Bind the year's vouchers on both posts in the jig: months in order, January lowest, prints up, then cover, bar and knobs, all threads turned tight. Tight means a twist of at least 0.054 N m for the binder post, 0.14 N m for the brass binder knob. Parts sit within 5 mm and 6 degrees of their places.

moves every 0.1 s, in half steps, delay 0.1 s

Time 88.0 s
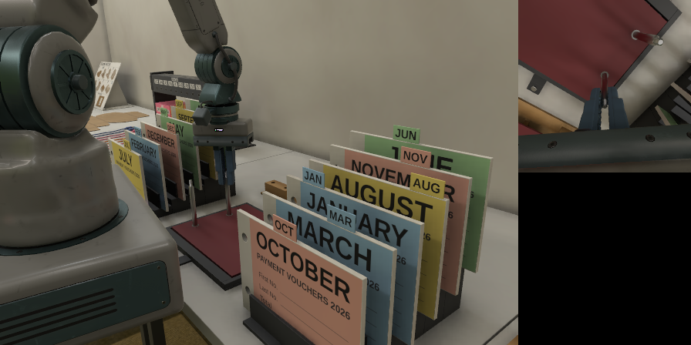C518 R480569449500600500406500534008e451433420

R500500500500610500500
R502500500500610500500
R500500500500610500500e457514522
R500500500500610500500
R500500500500610500500
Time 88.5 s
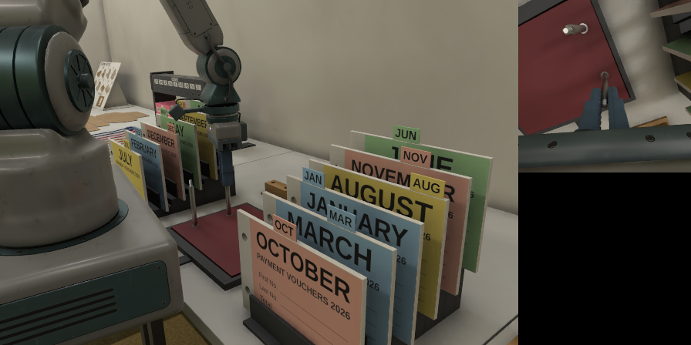C518 R480569449500600500481500598008e440436425

R500500498500612500500
R500500498500612500500e455522520
R500500498500612500500
R500500500500586500500
R500500500500542500500
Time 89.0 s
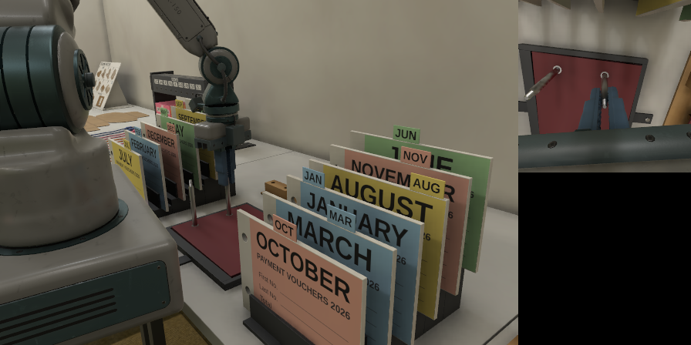C518 R480569449500600500575500566008e429441430

hold
hold
R500500500500500500511
hold
hold
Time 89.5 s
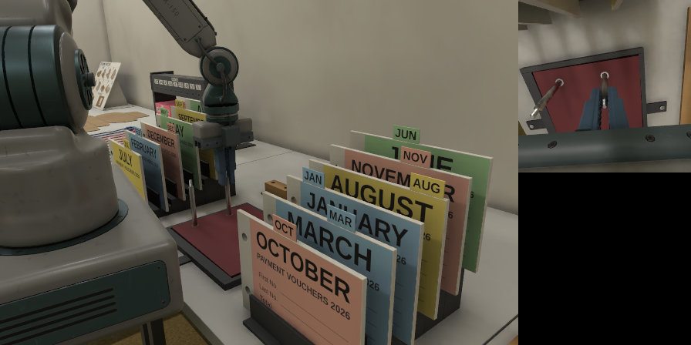C518 R480569449500600500586500551013e427442431

hold
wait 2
R500490498
R500476498
R500456498
R503440492
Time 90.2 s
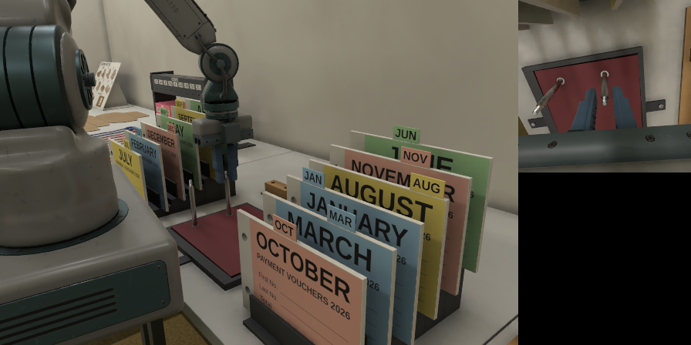C518 R480567449500600500586500551019e427441429

R509434477504500503500
R518434460507500505503e512450441
R526436443511498508500e530446429
R530440429513498510500e543444419
R533444422515498510500e548448412
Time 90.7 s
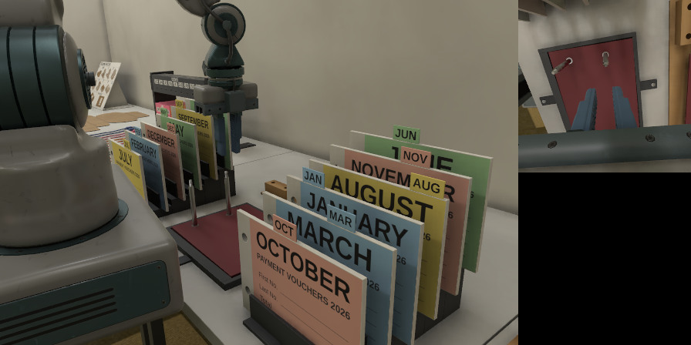C518 R484550441497600506586500551019e428428415

R535444422515498510505
R535446422513498510500
R535450422513496510500
R537460418513496510500
R540472415513498508500
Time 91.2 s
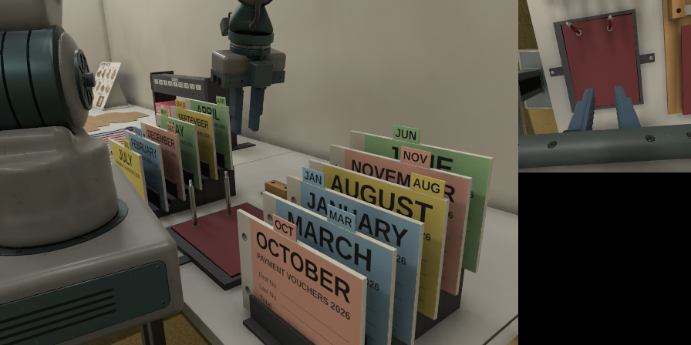C518 R493535420487597519584501553024e441416389

R542484413513498508500
R544492411513498510500
R546494411513498510500e559518540
R546494411513498510500e572524538
R544494411513498508500e585528528
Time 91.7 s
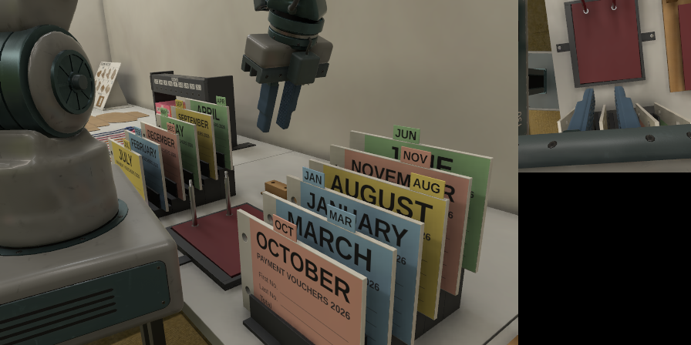C518 R504530396478592531583501555024e453417387

R544496411513498508500e593532517
R541508421513498508500
R536522432511498508500
R527538449507498505500
R521548467506500503500
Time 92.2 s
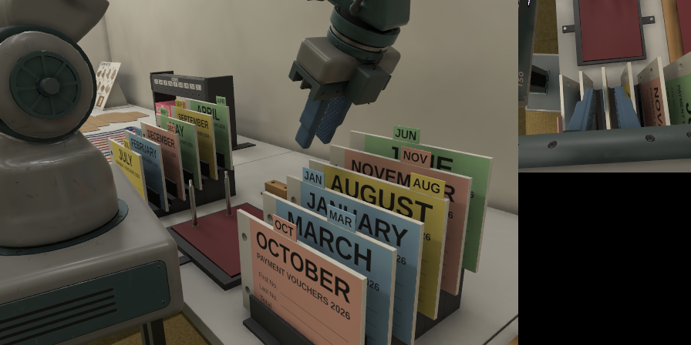C518 R516531374470586542582500557024e478426391

R513540482504500503500
R508526487
R503512494
R500504498
hold
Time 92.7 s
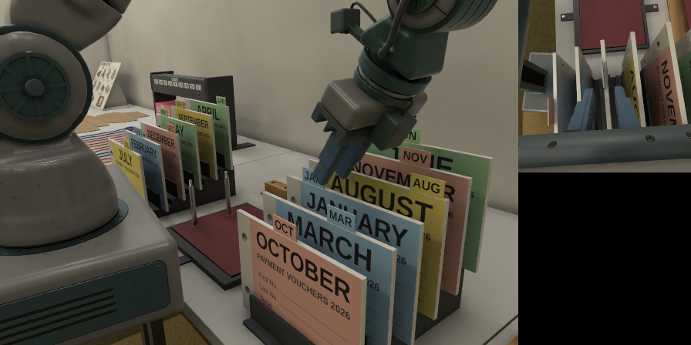C518 R519540369468584544582500558024e490433390

hold
R500504500
R500510500
R502522500
R502530500
R502534500e525524509
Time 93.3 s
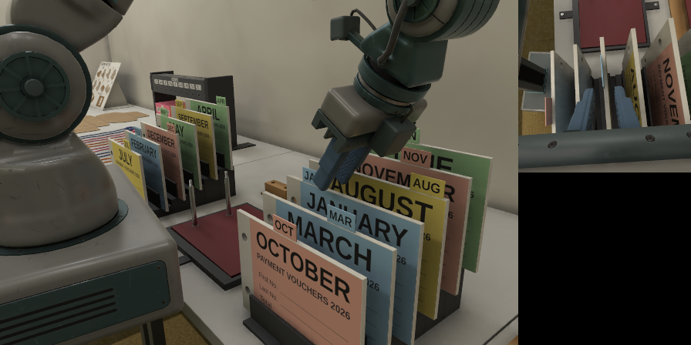C518 R519542369468584544582500558024e492435390

R500532500
R500526500
R500516500
hold
hold
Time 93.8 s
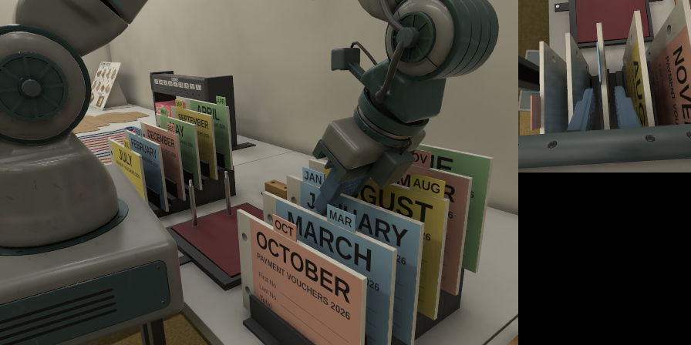C518 R519550369468584544582500558024e497439392

R500500500500500500476
hold
hold
hold
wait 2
R500490500
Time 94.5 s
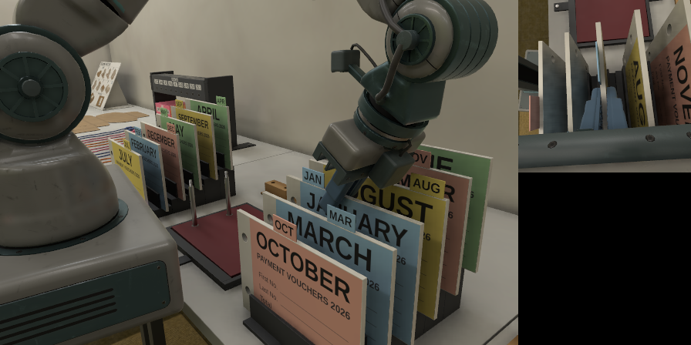C518 R519550369468584544582500558006e497440392

R500476500
R498454502
R495436505
R488422516498500502500e436454499
R480414528497500504500e421450501
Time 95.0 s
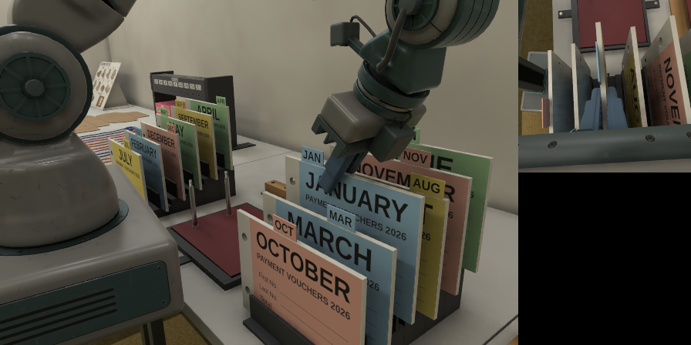C518 R519541370469584544582500557006e491434391

R474410539497500504500e408448491
R470410544499500504500e402448480
R469414548497500506500
R471426551495502509500
R472452557490502517500
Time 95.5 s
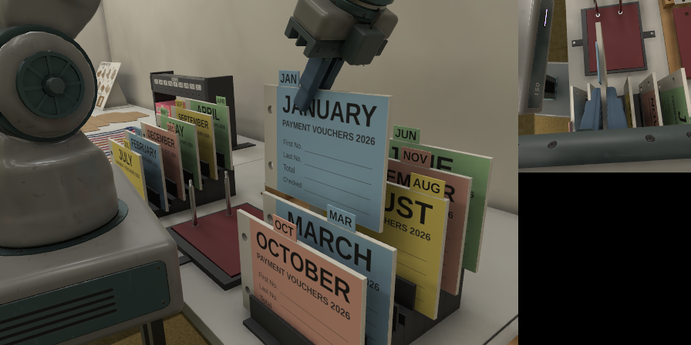C518 R512517380466584542582505557006e466420387

R471476563485500522500
R474496571480500526500
R474506573480502528500
R474510571480502530500e516532575
R474510571478502529500
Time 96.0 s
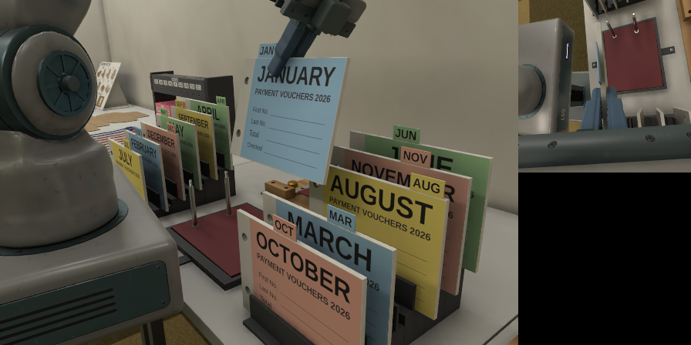C518 R504511397449581530579530553006e459420393

R474508573478502529500
R474508571480502530500
R477512567480502530500
R479520564478502529500e526546558
R483536552478502529500e541544542
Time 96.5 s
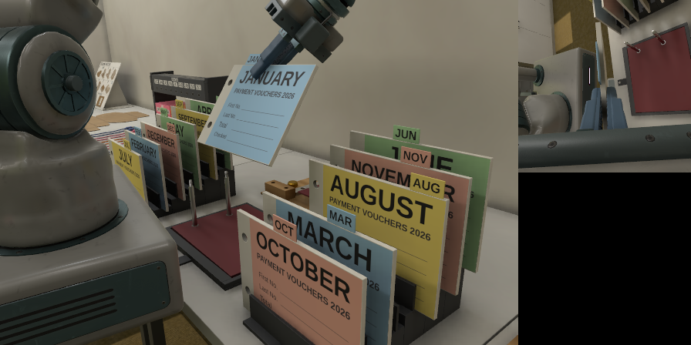C518 R497514416429568515567561543006e463430412

R489548539480502530500e554546530
R494556531480502530500e563552523
R494562529478502529500e566556521
R492564529478502529500e568560517
R492562529478502529500e567564513
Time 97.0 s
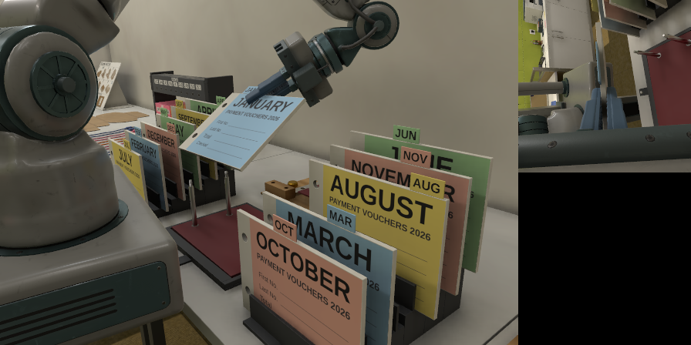C518 R494527428412548503547584526006e477444421

R494562529478502529500e567570511
R496562528478502527500e566574507
R497560524480502526500e563570498
R496558518485502522500e560568492
R497554510488502516500e552560487
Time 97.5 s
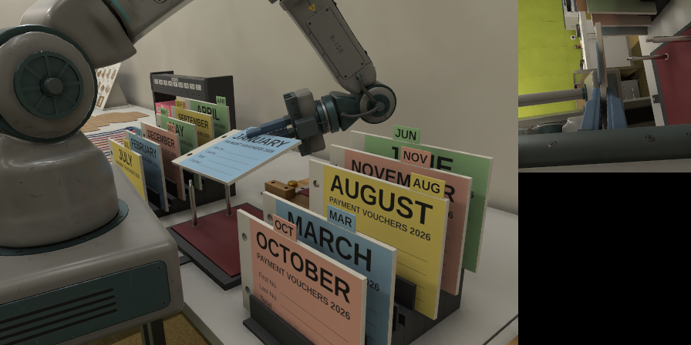C518 R492544436403523497523597507006e495463423

R499548504490502513500e542550486
R500534500493502507500e530536488
R500520500497500504500e517520490
R498508500e509510495
R500502500498500502500
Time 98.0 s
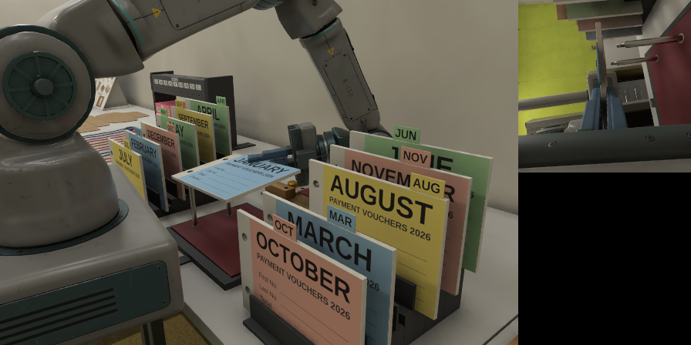C518 R492555437401513497513599499006e505475420

hold
hold
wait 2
R498502498
R498506498e510500487
R498512500498500500500e514504484
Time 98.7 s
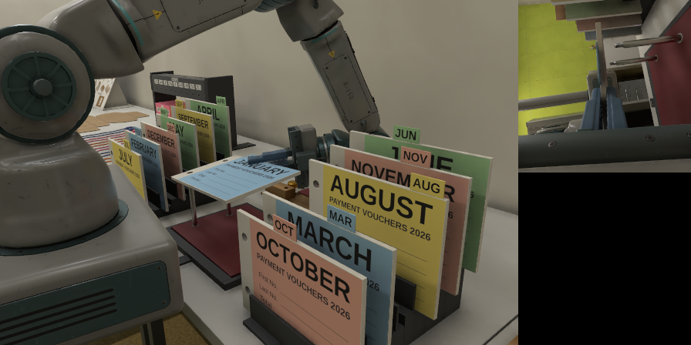C518 R492556437401512496512599499006e506476420

R500520500498500498500e514510488
R500528500e510520497
R500534500
R500544500
R500550500
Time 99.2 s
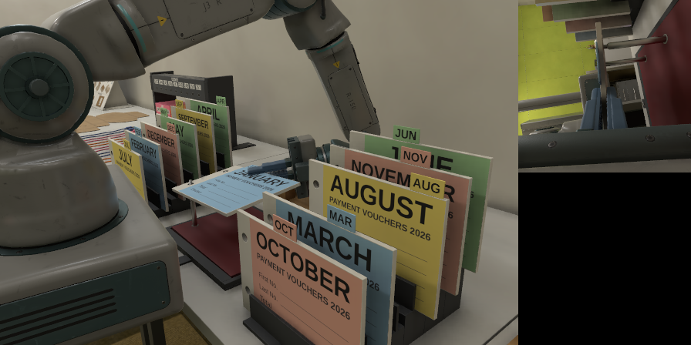C518 R492562437401513496513599498006e509480418

R498550500
R498544500
R500530498
R500516500498500500511
R500506500
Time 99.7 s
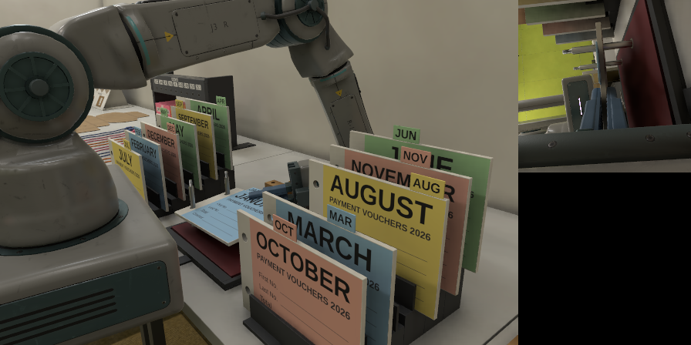C518 R492574437401513496513599498006e511490420

R500502500500500500500
hold
R500498498500500500540
R500498498500500500540
R500500500500500500514
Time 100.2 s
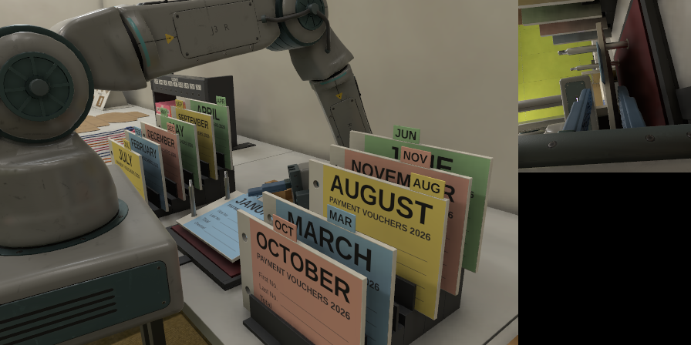C518 R492575437401513496513599498047e511491420

hold
hold
hold
R506494501500500500509
R514488500500500500532
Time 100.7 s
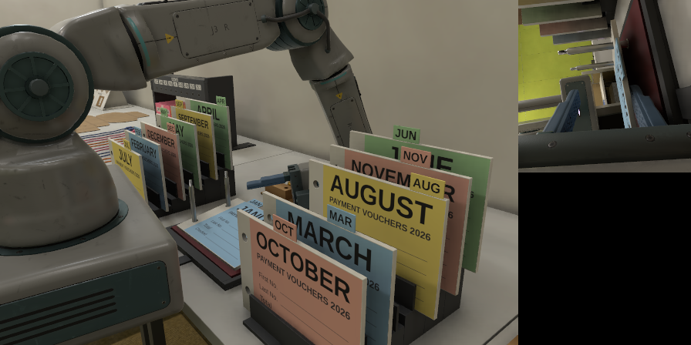C518 R492575437401513496513599498070e511491420

R532482500
R554490501498500498477
R558476504503500492500
R544456502508498485460
R520440505513496476460
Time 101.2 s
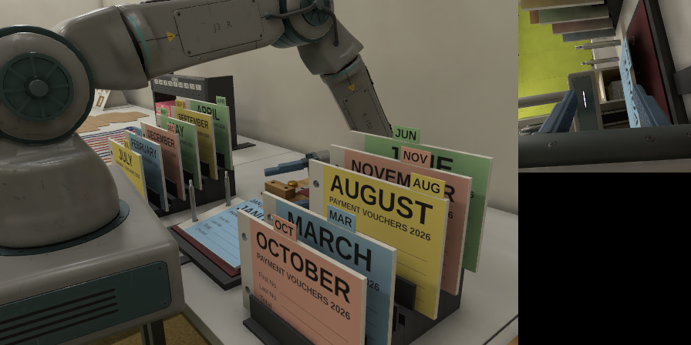C518 R502569437401516496516599500053e513490417

R497434508518496470483
R470434510520494468500
R454442510518494468500
R444448511518494468500
R442450510521494467500
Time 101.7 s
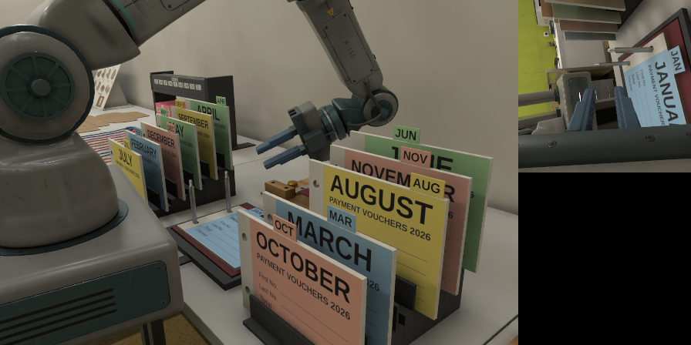C518 R496552440410543497542589517024e502462415

R440448512521494467500
R440448512520494468500
R442450512518494468500
R442452514518494468500
R434460525518494470500
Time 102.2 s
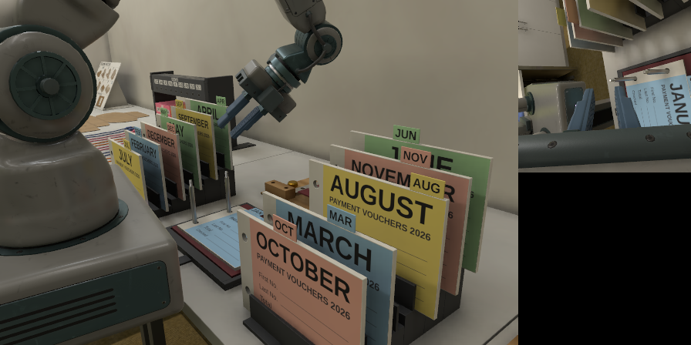C518 R480539443427569503565567535024e480435406

R426472536518494470500
R419484547518496472500
R412492555518496474500
R411496559516496474500
R411498560516496474500
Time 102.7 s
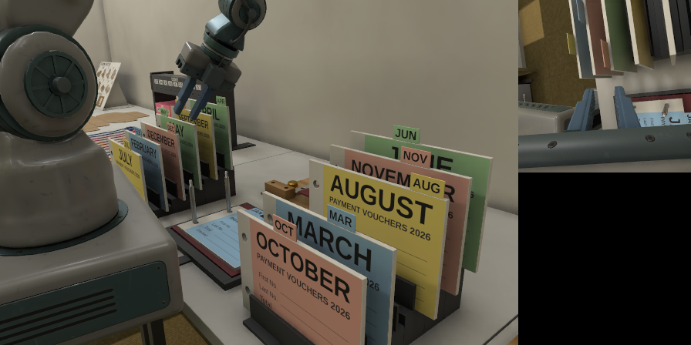C518 R459533454448584513578541548024e459421396

R409496560516496474500
R411498560518496474500
R419506558517496476500
R432518553515496478500
R452536544513496480500
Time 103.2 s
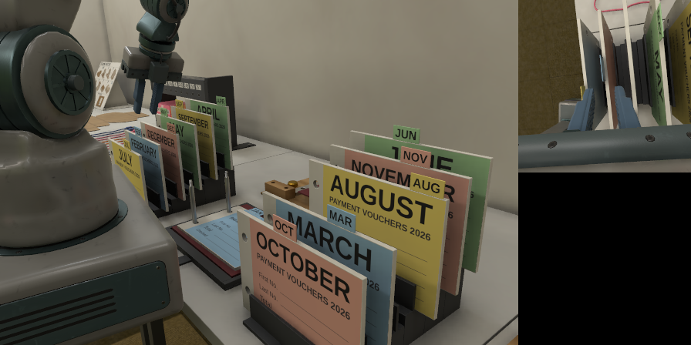C518 R435534470468592524582514556024e446418394

R469550534510498483500
R485544524508498489500
R492530515505498495500
R497514506503500496500
hold
